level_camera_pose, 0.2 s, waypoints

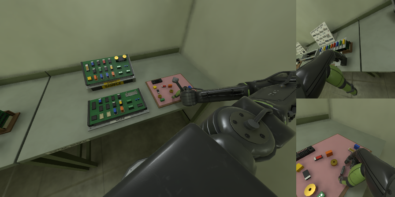R 187 498 442, -34 85 40, 74 -2 67, 26, tips 15 18 124, 15 75 125, 6 43 74, -10 40 66, -22 39 60. L -552 261 33, 1 100 0, 74 -1 -67, 96, tips 15 12 123, 21 -106 124, 4 -106 125, -13 -107 122, -28 -104 102. Base. Head -36 51. Camera 525, 0 77 63, 100 0 0
R547625360466585540574498567026t500500500i500500500m500500500r500500500l500500500 L362565258501600500574499433096t500500500i500500500m500500500r500500500l500500500 B500500500 E500500

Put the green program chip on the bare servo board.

R547628361467585540574498567020t500505500i500496500
